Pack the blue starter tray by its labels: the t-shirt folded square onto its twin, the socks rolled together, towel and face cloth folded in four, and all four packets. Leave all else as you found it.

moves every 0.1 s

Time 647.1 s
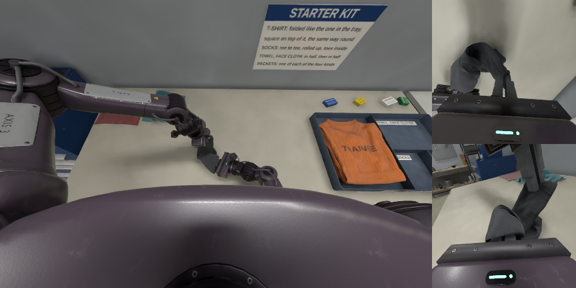C563 R483668316411528536539506592004e564621224 L484655334524594525496475597004e404551305 E500563

L500488478513499498500
L500489477514499497500e488500493
L501493476514499496500
L501496477514499497500
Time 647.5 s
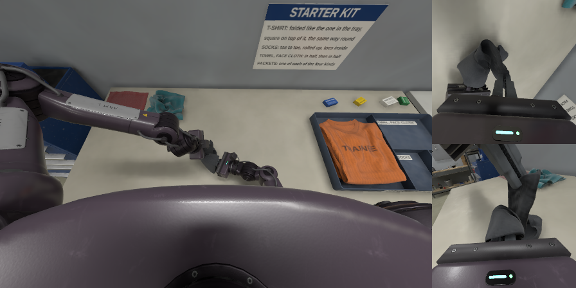C563 R483668316411528536539506592004e564621224 L485650325528585544492456590004e398552302 E500563

L500499479513499497500
L500503481512499497500e496513495
L500504483510499497500e504510501
L499504487508499497500e510508506
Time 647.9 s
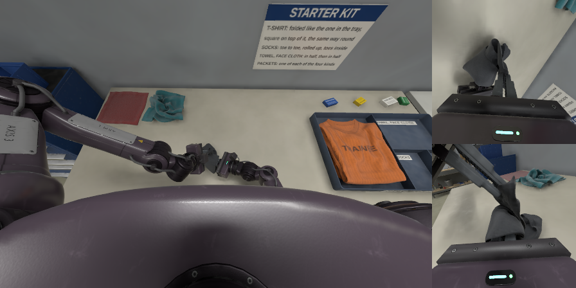C563 R483668316411528536539506592004e564621224 L485651317530576557490443581004e397557301 E500563

L499503491507499498500e512512506
Le505511502
hold
L501499499
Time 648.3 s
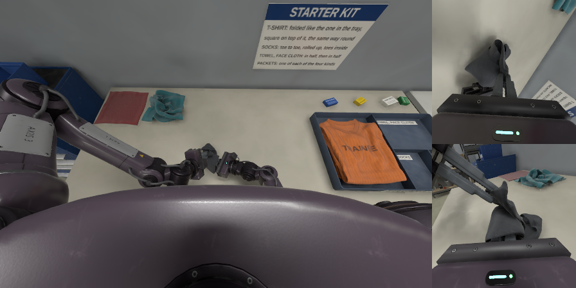C563 R483668316411528536539506592004e564621224 L484652314530571563488437577004e400560302 E500563

hold
L501499499
L501499499501500500500
L500499499
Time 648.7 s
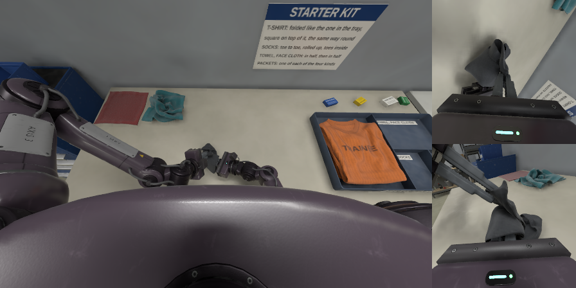C563 R483668316411528536539506592004e564621224 L484651314530571564487437577004e400560303 E500563

hold
hold
hold
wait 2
L503501496501500499500e495517493
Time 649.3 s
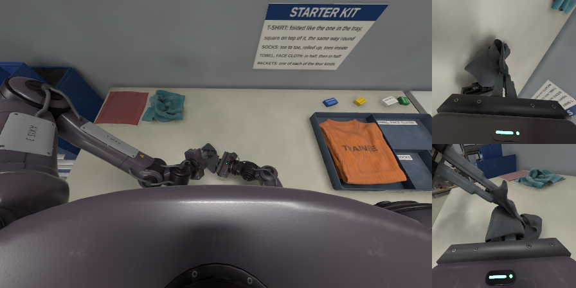C563 R483668316411528536539506592004e564621224 L484651314530571564487437576004e401559303 E500563

L503503493503500499500e494531488
L502505489506500498500e502543487
L502506488507499498500e511547488
L501508487508499498500e515544488
